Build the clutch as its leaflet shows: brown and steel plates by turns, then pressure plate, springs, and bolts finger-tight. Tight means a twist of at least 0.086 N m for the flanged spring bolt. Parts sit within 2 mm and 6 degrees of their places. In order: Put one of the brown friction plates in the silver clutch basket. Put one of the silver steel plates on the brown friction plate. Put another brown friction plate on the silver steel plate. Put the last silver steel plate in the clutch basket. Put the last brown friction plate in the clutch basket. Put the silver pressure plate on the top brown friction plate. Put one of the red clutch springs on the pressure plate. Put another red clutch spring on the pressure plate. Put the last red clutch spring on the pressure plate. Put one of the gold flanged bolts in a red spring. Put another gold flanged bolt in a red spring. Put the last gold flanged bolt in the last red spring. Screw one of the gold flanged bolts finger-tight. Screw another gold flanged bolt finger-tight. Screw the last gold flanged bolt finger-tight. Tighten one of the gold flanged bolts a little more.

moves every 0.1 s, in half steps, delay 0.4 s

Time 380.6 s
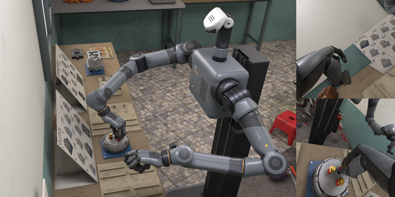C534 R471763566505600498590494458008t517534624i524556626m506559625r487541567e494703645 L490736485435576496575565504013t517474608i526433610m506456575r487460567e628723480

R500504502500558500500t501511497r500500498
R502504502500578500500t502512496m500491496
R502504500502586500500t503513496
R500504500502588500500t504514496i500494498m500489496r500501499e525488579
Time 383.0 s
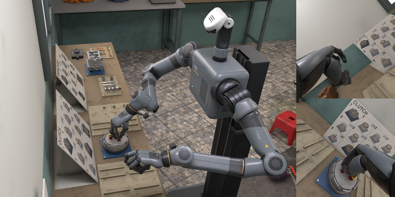C534 R472763563495600497407494465000t518542622i524551624m506559626r486542557e513728663 L490737484435576496575565504013t517474608i526433610m506456575r487460567e628723480

hold
L500498502
R500500502500500500500
hold
hold
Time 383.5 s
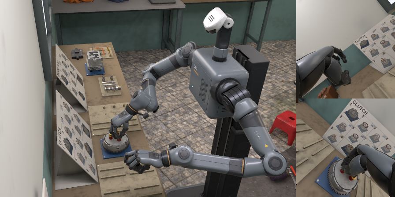C534 R472763563494600497407494465000t518542622i524551624m506559626r486542557e513728663 L490737485435576496575565504013t517474608i526433610m506456575r487460567e628723480

R502500502t502522489
Rt502521489i499489495
R500500502500500500500
Rt501519489i499490495
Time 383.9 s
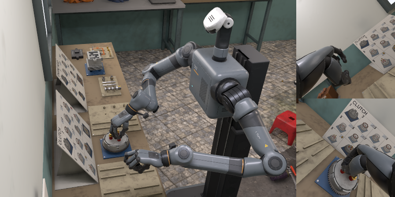C534 R472762563494600496407493465000t518542622i524552624m506559626r486542557e513728663 L490736485435576496576565504013t517474608i526433610m506456575r487460567e627723480

R502500502
hold
Rt501518490i499490495
Rt501517490
R501502508t500508494i500497498m500492496
